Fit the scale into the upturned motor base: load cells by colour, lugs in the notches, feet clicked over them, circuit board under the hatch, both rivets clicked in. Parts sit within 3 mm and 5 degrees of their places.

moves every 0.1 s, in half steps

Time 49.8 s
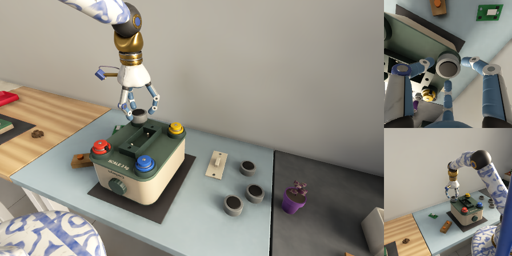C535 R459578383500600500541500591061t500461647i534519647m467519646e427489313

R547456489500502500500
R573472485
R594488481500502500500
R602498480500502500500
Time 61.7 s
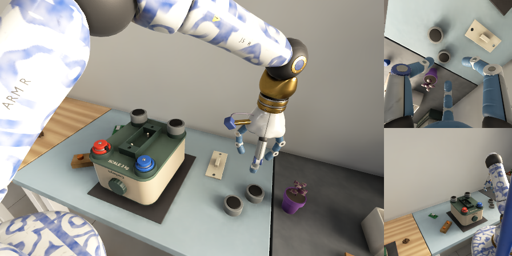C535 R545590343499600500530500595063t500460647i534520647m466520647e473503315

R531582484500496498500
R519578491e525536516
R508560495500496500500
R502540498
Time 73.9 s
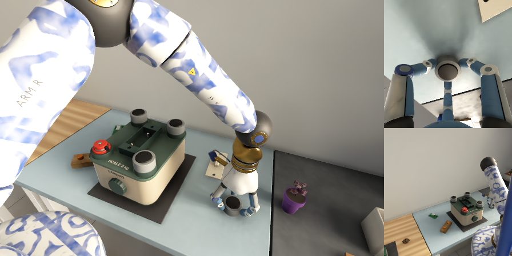C535 R532619331500600500597500526048t500468646i528516646m473515646e469506322

R500490500t500523491i470483484m530483484
R498478500
R498460500500502500500t500522491
R496440500
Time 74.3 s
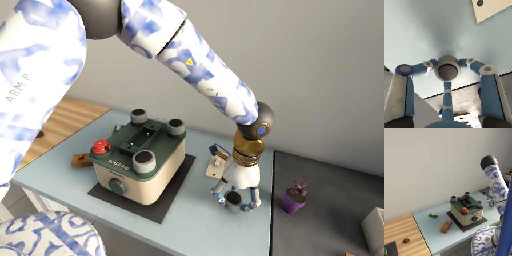C535 R532612331500600500597500525046t500469646i527515646m474515646e467504320

R488422503500502500500
R478410504500504500500
R465410505e446458476
R455414509500502500500
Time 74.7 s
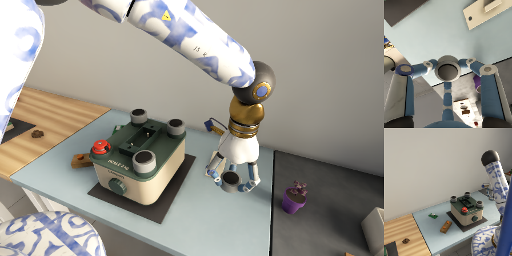C535 R526593332501600501597499523046t500469645i527515646m474515646e457494315

R441422512500504502500
R431430513498504502500
R425440514
R419450516500502502500
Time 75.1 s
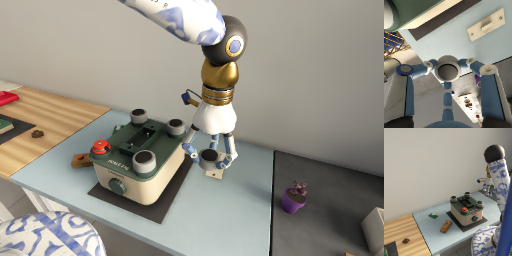C535 R510578334501600500598499521046t500469645i527515646m474515646e443485304

R413458515500504502500
R408464517
R406470519498502500500
R404476519
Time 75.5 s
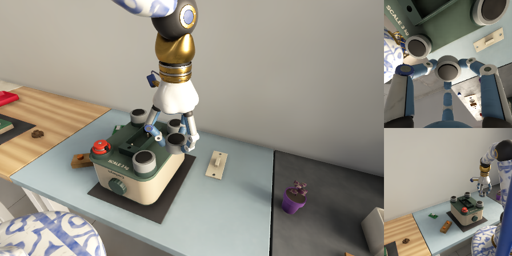C535 R490571338501600500598499519046t500469645i527515646m474515646e435478288

R404482517500504502500
R404484517
R404488519500502502500
R402492519500502502500
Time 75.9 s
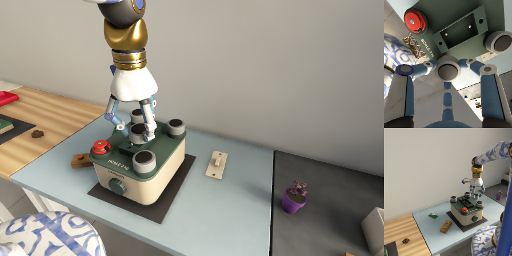C535 R468568342501600500599499517046t500469645i527515646m474515646e437475274

R402494519500504502500
R404498517
R412504517500502502500
R425510514500504502500
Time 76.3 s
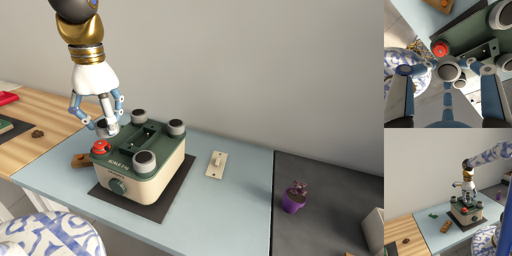C535 R448568345501600500599499514046t500469645i527515646m474515646e437475271

R447518510
R471522506502502502500
R490516501i471485485m529485485
R498506500
